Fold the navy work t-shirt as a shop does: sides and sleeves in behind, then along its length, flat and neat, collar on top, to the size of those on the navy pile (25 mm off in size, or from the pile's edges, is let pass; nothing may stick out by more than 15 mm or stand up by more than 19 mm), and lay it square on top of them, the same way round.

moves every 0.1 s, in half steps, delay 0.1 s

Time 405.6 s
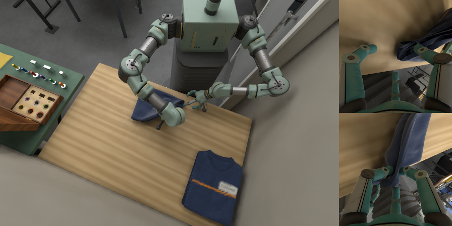C570 R509712325481589542460454579007t500486645i509507644m492506644e472640348 L554741351438579499435448444091t500554647i546473647m454473647e654668344

R494488506499500497500
hold
hold
hold
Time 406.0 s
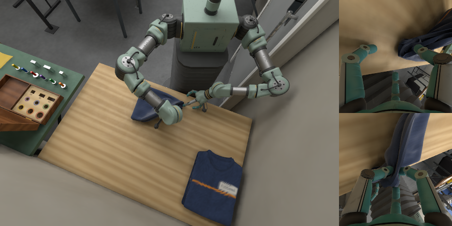C570 R508711326482589542460454579007t500486645i508507644m492506644e470640349 L554741351438579499435448444091t500554647i546473647m454473647e654668344

Ri492494496
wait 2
Ri492494495
Rm508494495
R502498501
R502500501 L499496504500498500500
R503504497499502502500 L498494506504492501500
R504508495501504504500 L495492507506486502500e499512502
R507512492502506505500 L493490508507480505500e502522505
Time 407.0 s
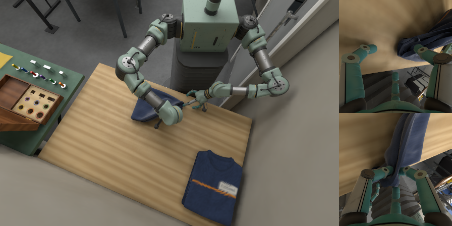C570 R508712325482589542461454580007t500486645i508507644m492506644e471640348 L553740351438578498438449440091t500554647i546473647m454473647e655669344

R508516488502506505500 L490488509509476505500
R510518489502506505500 L490490511511474506500
R511518487502506507500 L488490509511472506500t500499500i499500500m501501500
R508518488502508507500 L490494511511472506500t500497500i496502500m504503500
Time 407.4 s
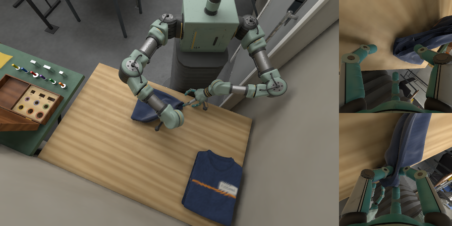C570 R510715322480587545466451580007t500486645i508507644m492506644e475643346 L551739352436577493449451429091t500553647i546473647m454473647e655675345

R509518486502508507500 L488496511511472506500t500499500i500500499m500501500
R508518488502508505500 L488498511511472506500
R508520488502508505500 L488498511511472506500i501500500m499499500
R508518488502508505500 L488500511511472506500
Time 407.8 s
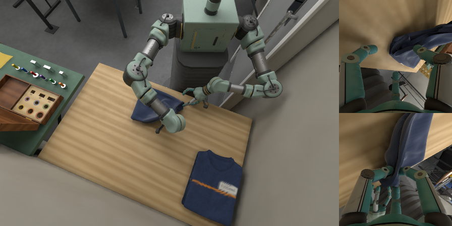C570 R511719320480586547471449581007t500486645i508506644m492506644e479645344 L549739353436576488461455420089t500552647i546473646m454474647e655682347

R508518488502508507500 L488500511511474506500e489532507
R508516488502506507500 L488502511509474505500e487532506
R508516490502506505500 L488502509509476505500e488534509
R507512492501504504500 L488502509507482505500e493564525
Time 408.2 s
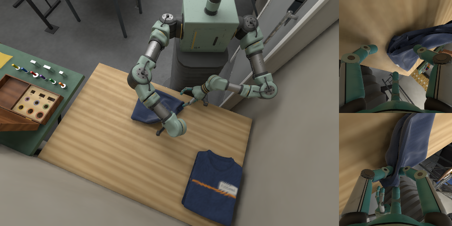C570 R512722318479584549476447581007t500486645i508506644m492506644e484648341 L547739354435574483476459412089t500552647i545474647m455474647e653688348

R506508496501504503500 L494502506506488502500e503596547
L499502504e506592551
R502500501 L504502501502496501500
L504500501500498500500
